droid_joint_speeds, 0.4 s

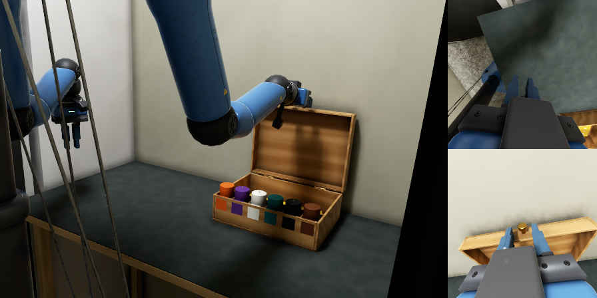R joints 0 19 85 0 -28 0, 764 -218 357, 97 0 -26, 0 -100 0, 39. L joints 29 -5 117 0 -112 38, 354 366 203, 0 0 -100, 92 -39 0, 18. Torso joints 844. Base. Camera -393 -601 527, 84 48 -27, 50 -86 4

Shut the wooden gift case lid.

[0.00, 0.06, -0.11, 0.01, 0.05, -0.01, 0.58, 0.00, 0.00, 0.00, 0.00, 0.00, 0.00, 0.81, 0.000, 0.000, 0.000, 0.000]
